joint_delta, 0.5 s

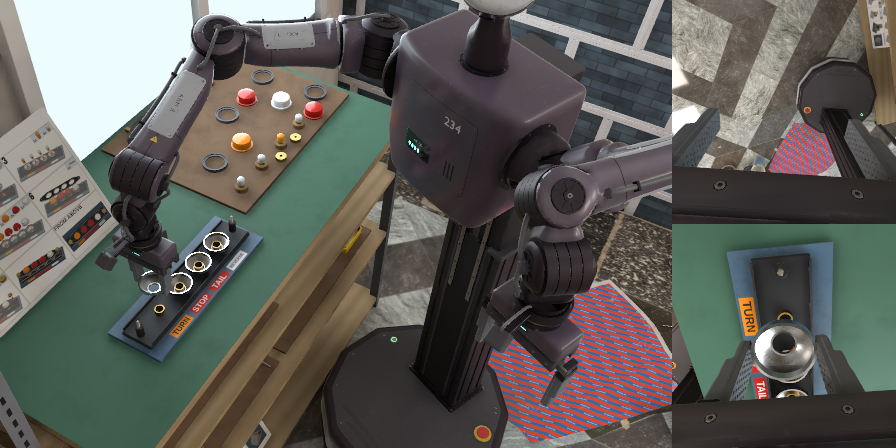R joints 96 30 -113 68 -73 13 104, 591 -233 126, 0 0 -100, 41 -91 0, 54. L joints 14 139 2 120 -77 50 120, 341 384 408, 0 0 -100, 0 -100 0, 110. Torso joints 825. Base. Camera 889 632 1247, -44 -51 -74, -79 61 5

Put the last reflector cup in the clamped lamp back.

R463495497483530484495494 L499500501499500500501500 B500500500
